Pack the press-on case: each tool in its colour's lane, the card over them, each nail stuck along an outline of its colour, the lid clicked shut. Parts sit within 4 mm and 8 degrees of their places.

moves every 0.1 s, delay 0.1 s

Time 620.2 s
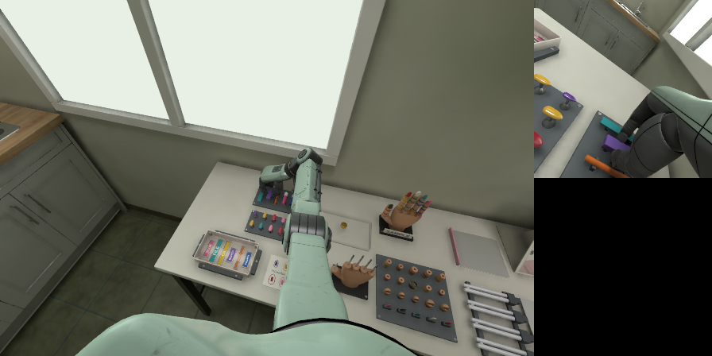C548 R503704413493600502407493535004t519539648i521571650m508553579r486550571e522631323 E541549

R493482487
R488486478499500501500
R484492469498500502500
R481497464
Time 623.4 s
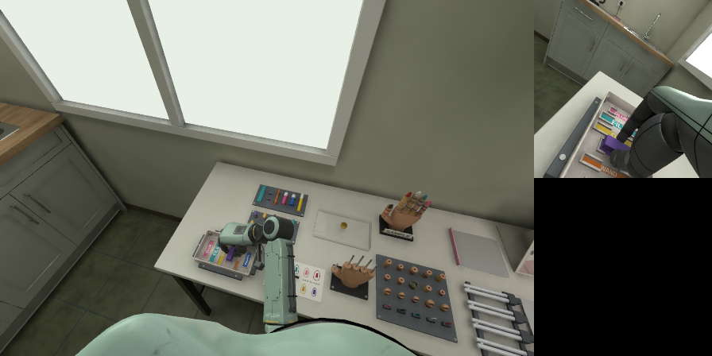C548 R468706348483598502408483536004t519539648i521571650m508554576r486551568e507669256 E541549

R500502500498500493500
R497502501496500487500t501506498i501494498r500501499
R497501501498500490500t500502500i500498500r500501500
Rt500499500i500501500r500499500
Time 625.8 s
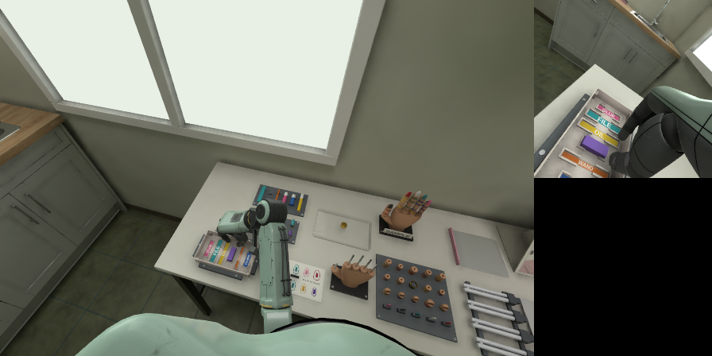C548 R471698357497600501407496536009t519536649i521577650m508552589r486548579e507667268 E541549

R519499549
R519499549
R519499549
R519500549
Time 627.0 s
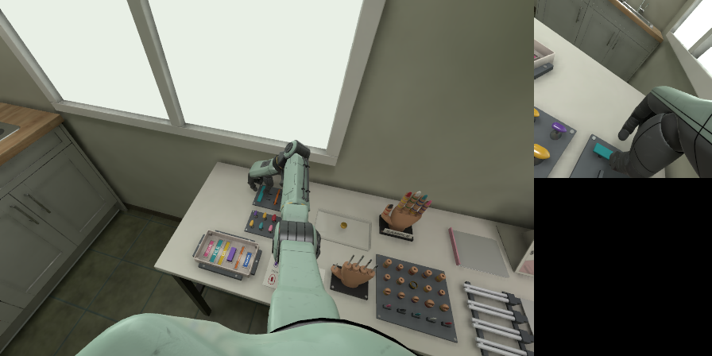C548 R494698413497600500406497535010t519536649i521577650m508552590r486548579e516633322 E541549

R501506503
hold
hold
hold
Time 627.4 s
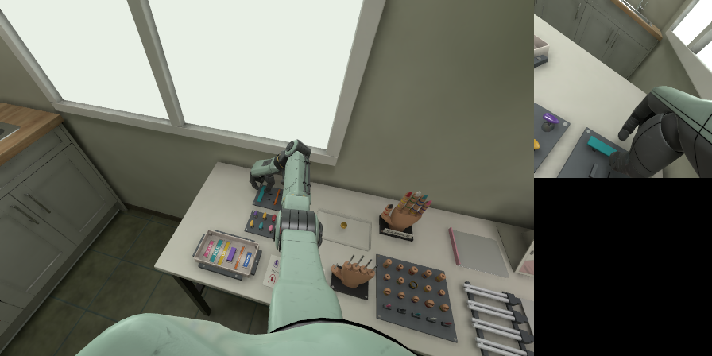C548 R495700416497600500407497535010t519536649i521577650m508552590r486548579e517630325 E541549

R501508500
R501516500
R501515500
R500510500
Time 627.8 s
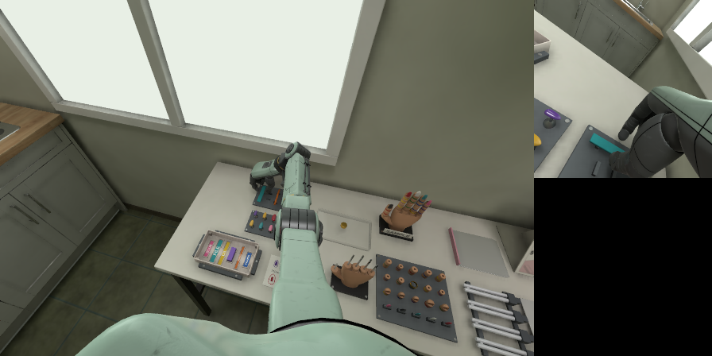C548 R495704416497600501407497535010t519536649i521577650m508552590r486548579e517628326 E541549

R500506500
R500504499
hold
hold
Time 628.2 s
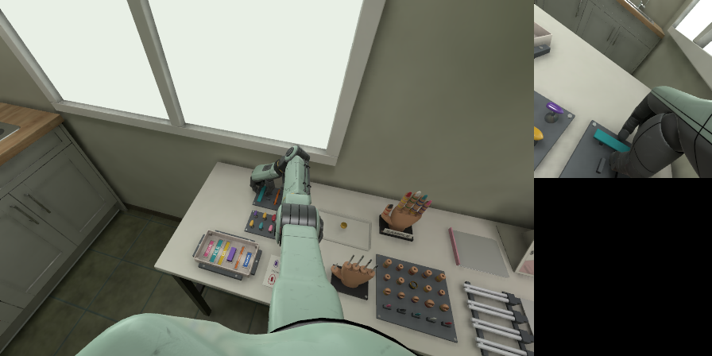C548 R495707416497600501406497535010t519536649i521577650m508552590r486548579e517627327 E541549

hold
Rt500503500i500498500
R500501500t500505500i500496500
hold
Rt500505500i500496500
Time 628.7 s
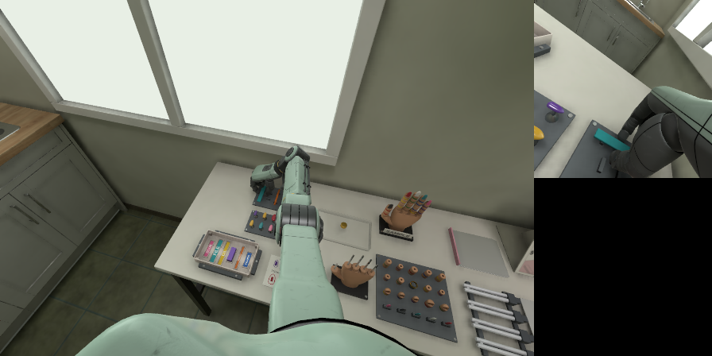C548 R495707416497600501407497535006t519538649i521575650m508552590r486548579e517627327 E541549

Rt500505500i500496500
Rt500505500
Rt500503499m500500499
Rt500507497i501494498m500500496r500500497
Ri501493497r500500496
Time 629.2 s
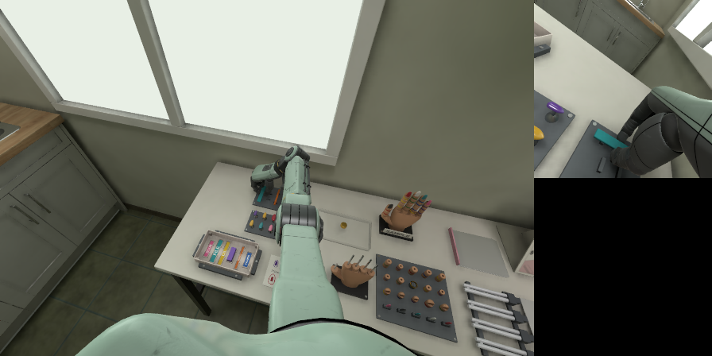C548 R495707416497600501407497535003t520541650i521573651m508553590r486548579e517627327 E541549

Rt501510497i502492497m500500496
Rt501509498i501492498m500500496r500500497
Rm500500496r500500497
Rm500500496r500500497
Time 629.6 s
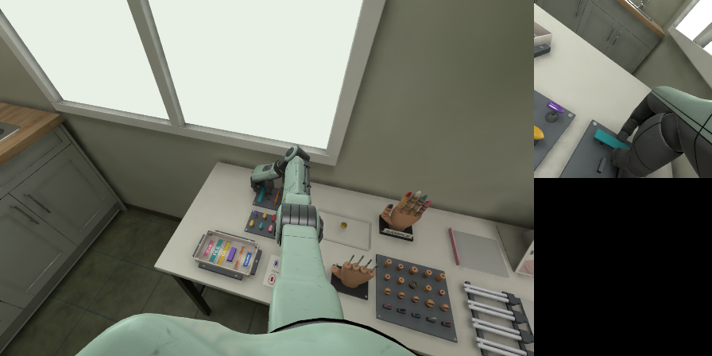C548 R495707416497600501407497535002t519541648i522572650m508553585r486549575e517627327 E541549

R500499500m500500496r500501497
R500495500r500501497
R498488499m500500497r500501497
R496481495m500500497r500501497
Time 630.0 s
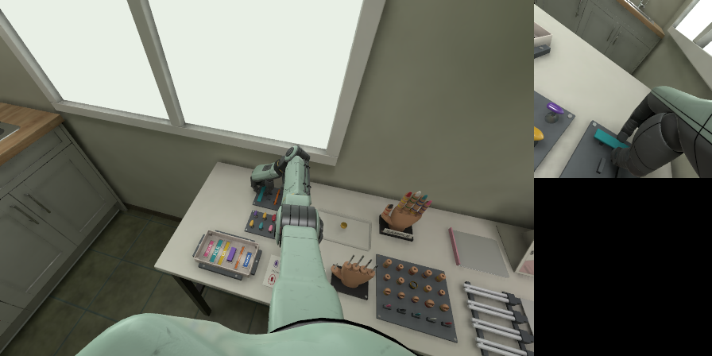C548 R495705415497600501407497535002t519542649i521572650m508553580r486550571e517629325 E541549

R493479489
R489485481m500501497r500501498
R485492475
R482495471
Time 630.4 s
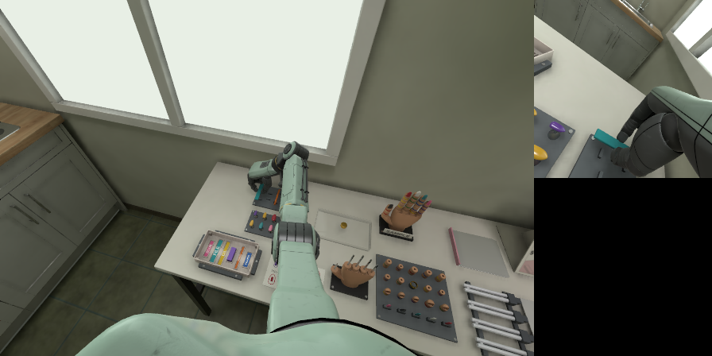C548 R492698411497600501407497536002t519542649i521572650m508553577r486550568e515637319 E541549

R478497466
R476499462
R474501459499499501500
R473501458
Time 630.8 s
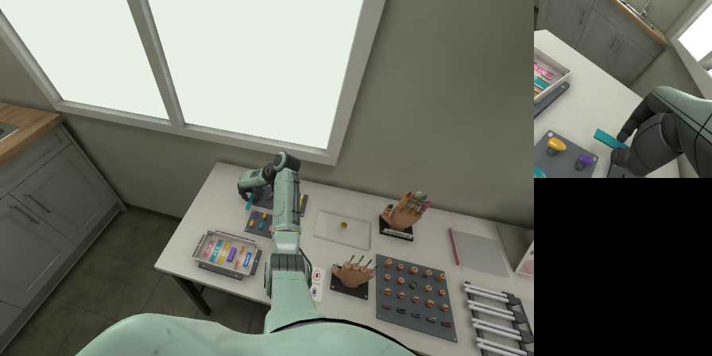C548 R483697396497600502407497536002t519542649i521572650m508554575r486551568e510650304 E541549

R473501458
R474500458
R474500458
R474501458500499500500
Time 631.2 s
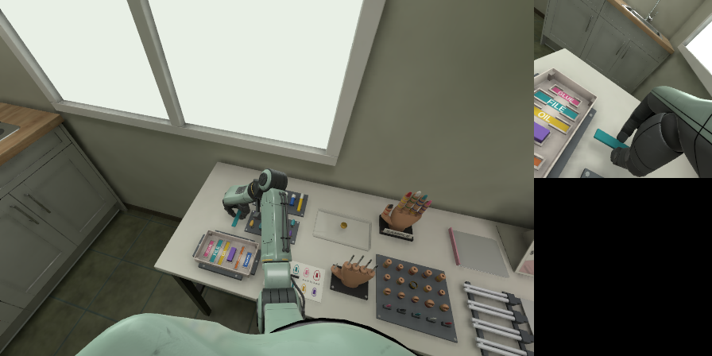C548 R471697378497600501406497535002t519542649i521572650m508554575r486551568e506660288 E541549

R474502458
R475502460
R479505466
R484509474
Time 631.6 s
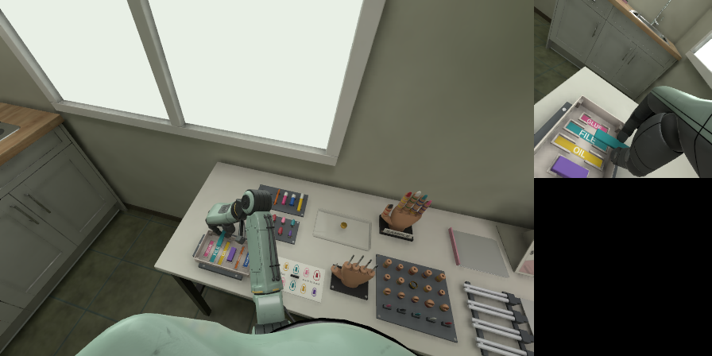C548 R459697359497600502406497534002t519542649i521572650m508554575r486551568e503666271 E541549

R491511486
R497510495
R500506500
hold
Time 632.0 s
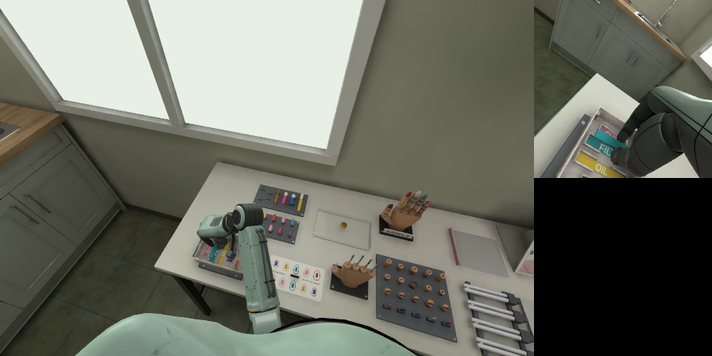C548 R455701352497600501406497534002t519542649i521572650m508554575r486551568e503668264 E541549

R500500500
hold
R500502500
R499507500499500501500
R499512500498500501500
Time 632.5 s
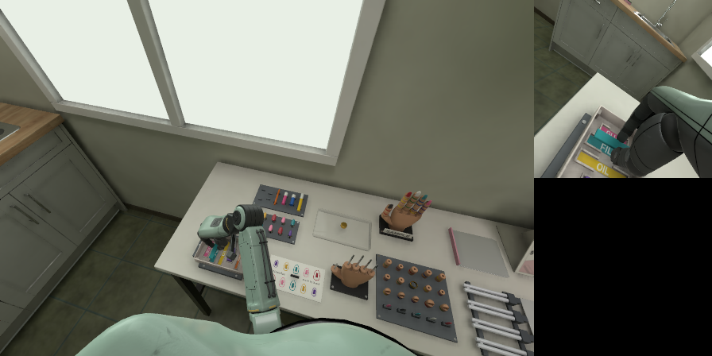C548 R454702352497600501406497534002t519542649i521572650m508554575r486551568e503668264 E541549

R500511500
R500508500
R500505500
R500503500t501506499i501494499r500501500
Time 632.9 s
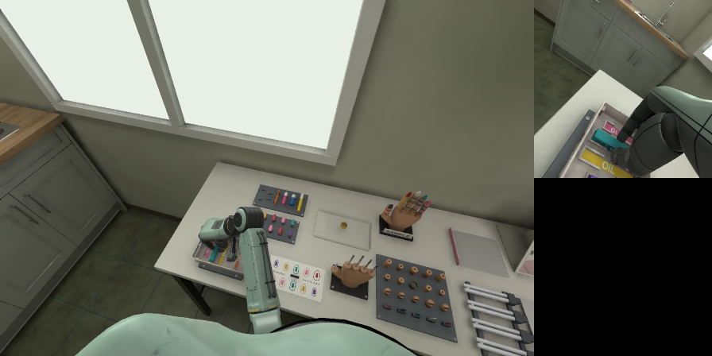C548 R454707352496600499406496534002t519542649i521572650m508554575r486551568e503668264 E541549

Rt500502500i500498500r500501500
R500501500t500499500i500501500r500499500
Rr500499500
Rt500499499i500501499
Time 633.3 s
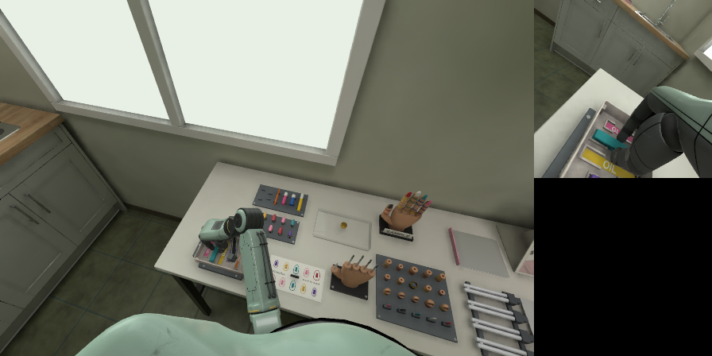C548 R454708352496600500406496534003t519541649i521573651m508554575r486551568e503668264 E541549

Rt500499500
Rt500496500i499503500
Ri499504500
Ri499503500
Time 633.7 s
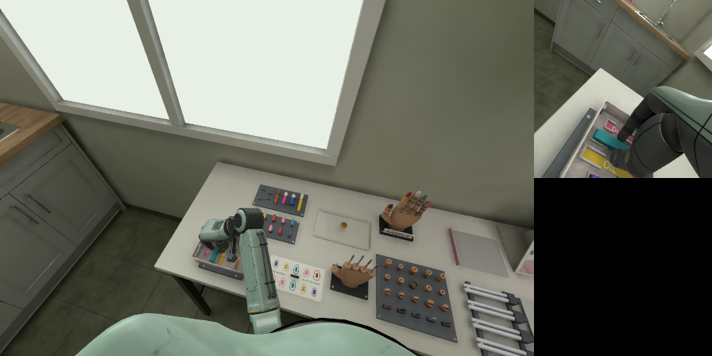C548 R454708352496600500406496534006t519539649i521574650m508554575r486551568e503668264 E541549

Rt500498500i500501500
Ri500499500
R498500500
R496500501
R495500501
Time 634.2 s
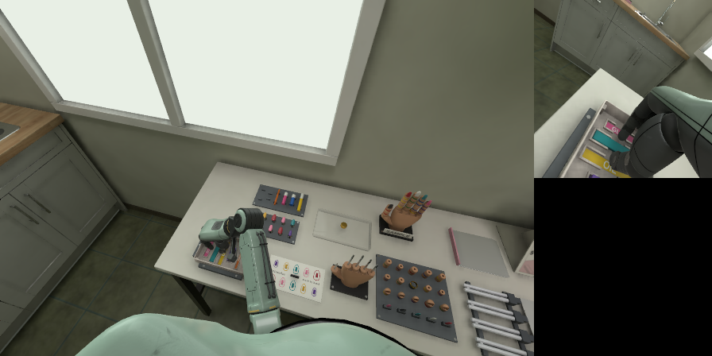C548 R454708352496600500406496534010t519536649i521577650m508554575r486551568e503668264 E541549

R496500501t501501500
hold
hold
hold
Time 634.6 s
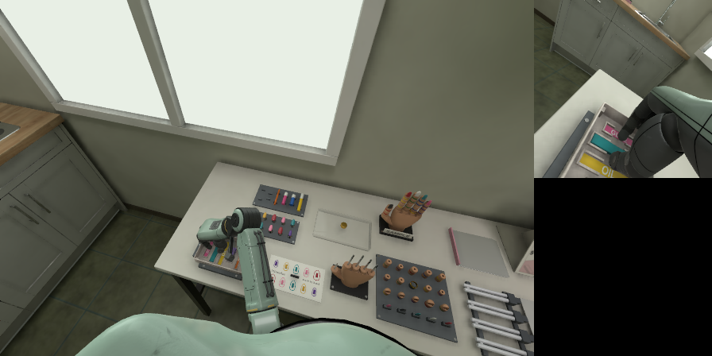C548 R452708353496600499406497534010t519536649i521577650m508554575r486551568e503668265 E541549

R500499500
R500494500
R501487501t500499500m500500502r500499502
R506479506501500498500m500499506r500499506
R513476513502500497500m500499510r500500508
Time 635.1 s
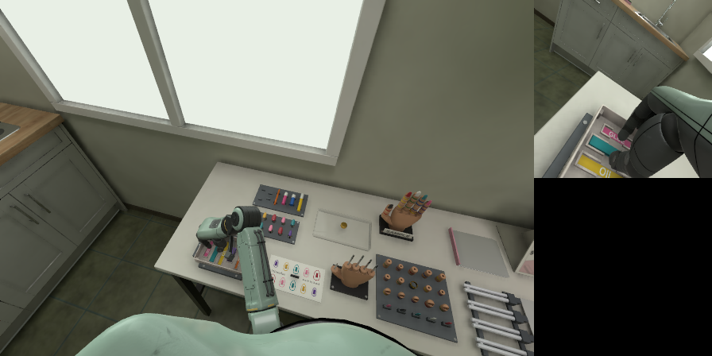C548 R452705353496600500406496534009t520536649i521577650m508554576r486550568e503667265 E541549

R523482523502500497500m500499506r500499507
R531490532502500497500t500502500i500498500m500500509r500499507
R535496536502500497500i500499500
R536499537503500496500t500505499i501495499m500500503r500500501
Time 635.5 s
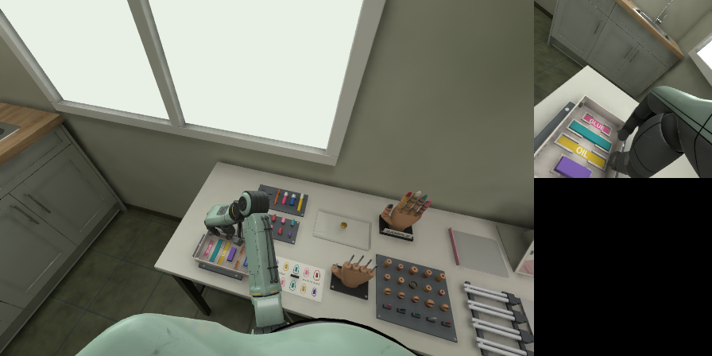C548 R462697363500600503406499534009t520536649i521576650m508552585r487549577e503665274 E541549

R535500536503500496500t500501500i500499500m500500501r500500501
R535500535503500497500t500501500i500499500
R535500535503500497500t500504499i500497499m500500499r500500499
R536500536503500496500t500499500i500501500m500500501r500500501
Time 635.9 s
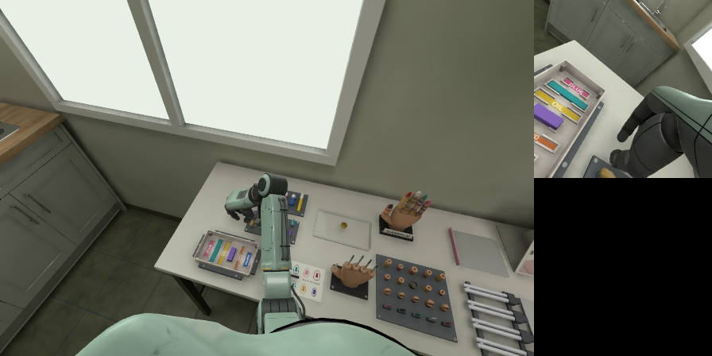C548 R480697381505600507406503534005t520539649i521574650m508552589r487548580e508659289 E541549

R536499536503500496500t500503499i500497499m499500500r500500499
R535499536503500496500t501505499i501495499m500500497r500500497
R535500536504500496500
R534500535504500497500t500504499m500500496r500500496
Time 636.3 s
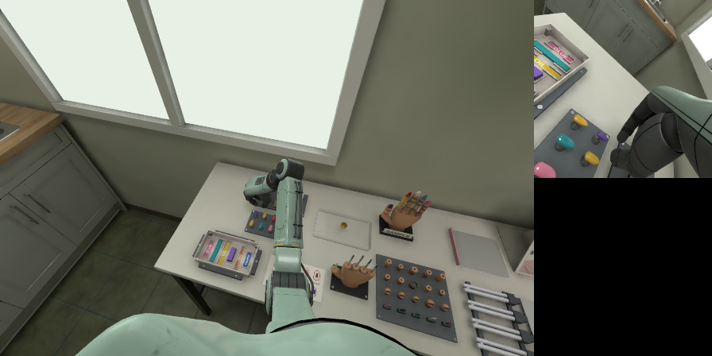C548 R495697395510599510406506534001t520542648i521571649m508552588r487549578e512654299 E541549

R530501530503500497500t499496501i499505501m500500503r500500503
R524503525503500497500i499505502m500500503
R515506515
R507507506t500498501m500500502
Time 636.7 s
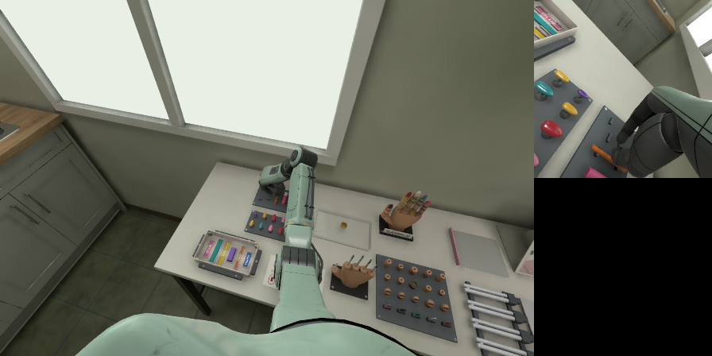C548 R508698409514598514406508534001t520542648i521571649m508552588r487548578e517645310 E541549

R502505502501501499500
hold
hold
hold
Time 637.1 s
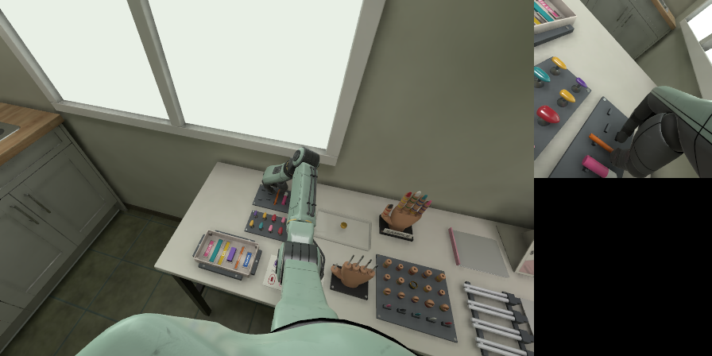C548 R510700411515598515407509535003t519540649i521572650m508552590r486549580e518644311 E541549

hold
R500508500
R500515500
R500515499
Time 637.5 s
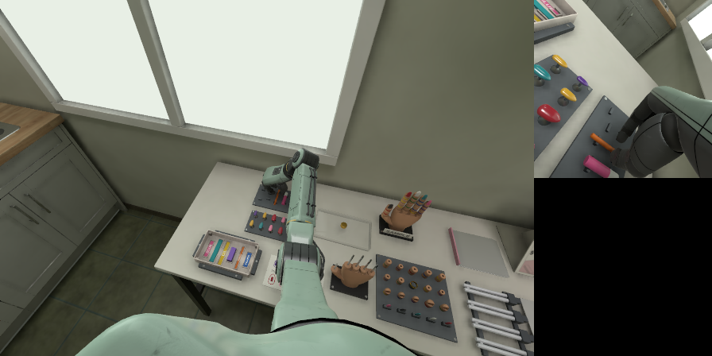C548 R510702411515598515407509535003t519540649i521572650m508552590r486549580e518644311 E541549

R500510500
R500506500
R500503500
hold
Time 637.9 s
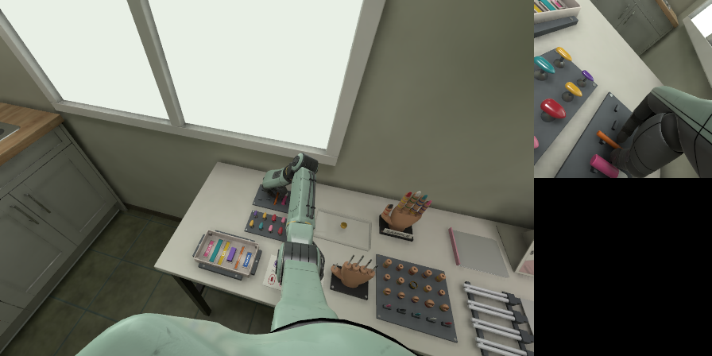C548 R510706411515598515407509535003t519540649i521572650m508552590r486549580e518644311 E541549

hold
Rt500503500i500498500
R500501500t500506500i501495500
Ri501494500
Rt500505500i501494500
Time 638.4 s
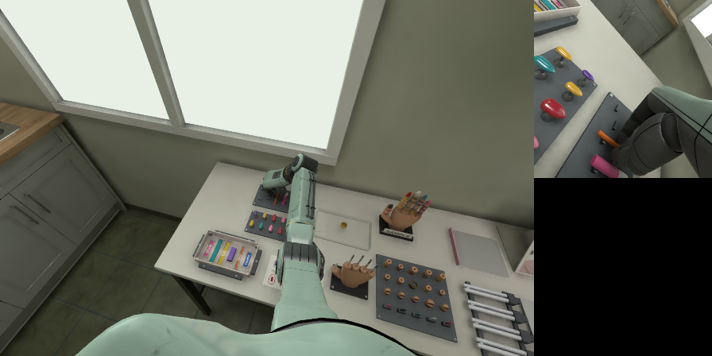C548 R510706411515598516407509535000t519543649i522570651m508552590r486549580e518644311 E541549

Rt500500499i500494500
Rt500503499i500497499
Rt501507498i501494498m500500498r500500498
Rt501511497i501493496m500499496r500500496
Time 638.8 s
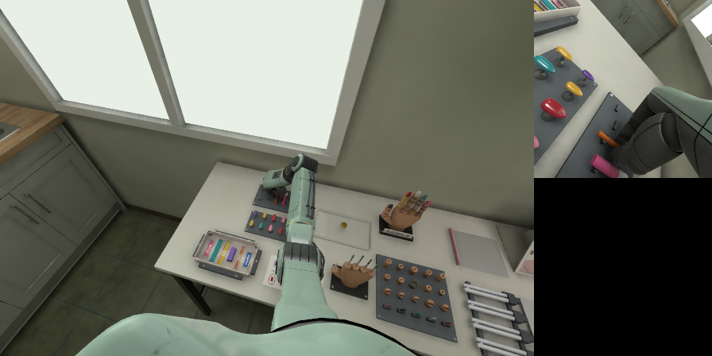C548 R510706411515598515407509535000t519543649i522565651m508552590r486549579e518644311 E541549

Ri501495497
Rt501510497m500500496r500500496
Ri501493497m500500496r500500497
Rm500500496r500500497
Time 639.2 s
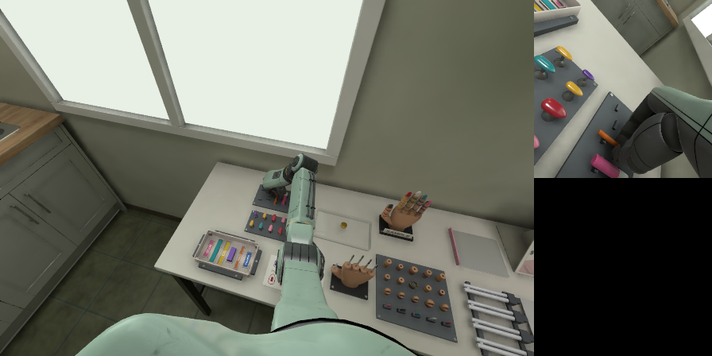C548 R510706411515598515407509535000t519545649i522567650m508552585r487549575e518644311 E541549

Rm500500496r500501497
hold
R500497500m500500496r500501497
R499491499
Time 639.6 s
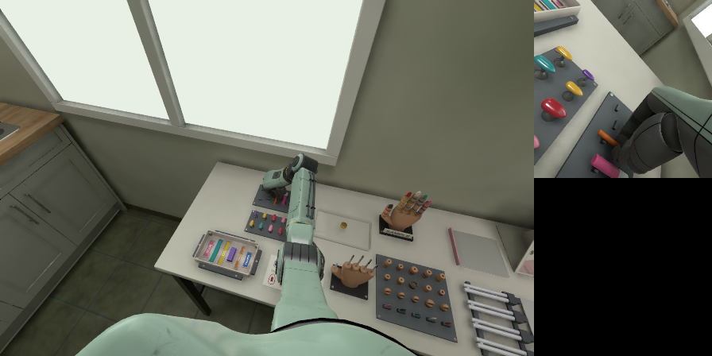C548 R510706411515598515407509535000t519545649i522566650m508552581r486550571e518644311 E541549

R498482497m500500497r500501497
R496476492500500501500
R489478479499500504500m500501498r500501498
R483484465498500506500
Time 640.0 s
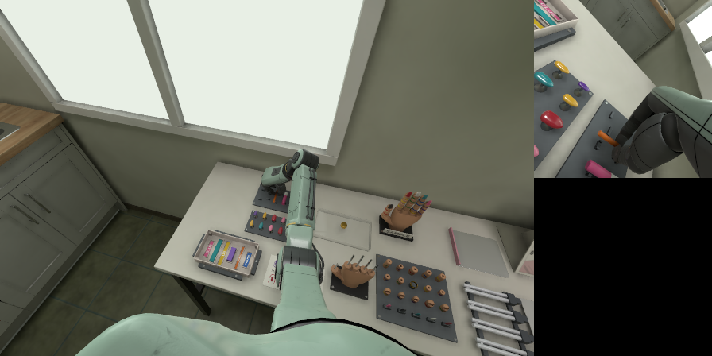C548 R509698408514598516407508535000t519545649i522567650m508552577r486551568e518646309 E541549

R480492458498500507500
R478498457498500507500
R478500457497500507500
R478501457497500507500
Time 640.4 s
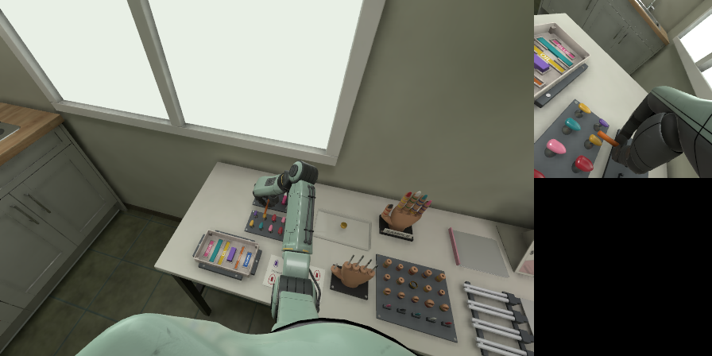C548 R499695390504599514406499535000t519545649i522567650m508553576r486551567e515656295 E541549

R478501457497501507500
R478501456497501507500
R478501456498500508500
R478501456498500508500
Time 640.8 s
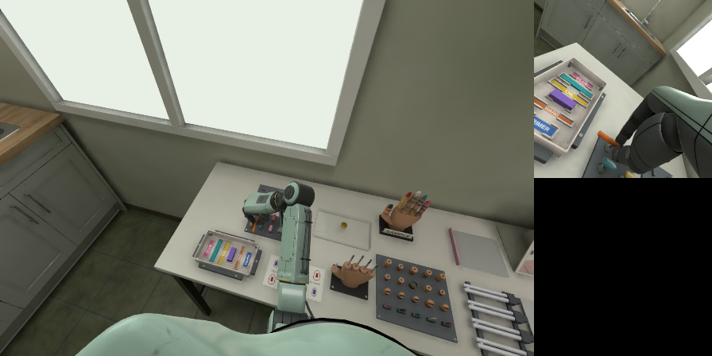C548 R487695368493599511407489536000t519545649i522567650m508553576r486551567e511665274 E541549

R478501457497500507500
R479503458497500507500
R482507464497500507500
R486510472498500507500
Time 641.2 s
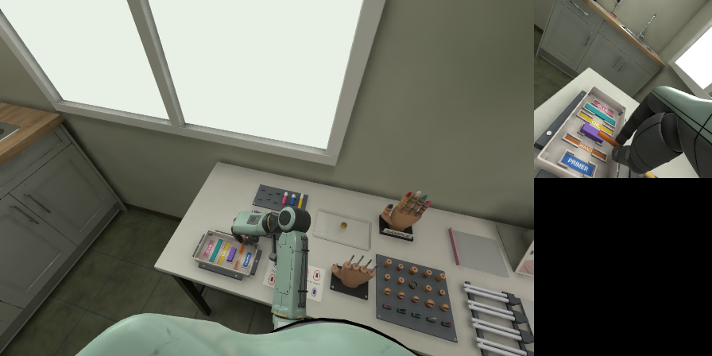C548 R479696351484598508409482537000t519545649i522567650m508553576r486551567e509668260 E541549

R492512485
R498512495
R500507500
hold
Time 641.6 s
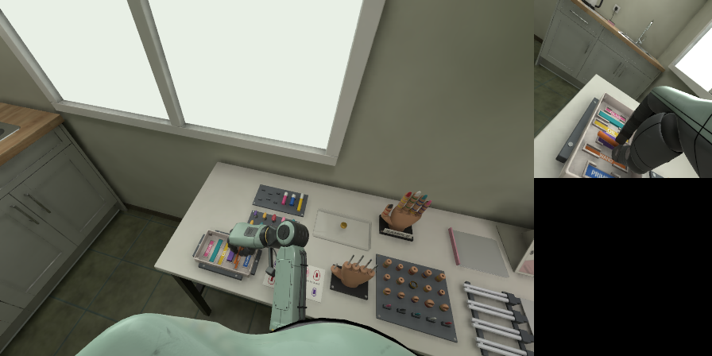C548 R476701346479598507410478537000t519545649i522567650m508553576r486551567e508669251 E541549

hold
hold
R500506500499503500500
R500513499499505500500
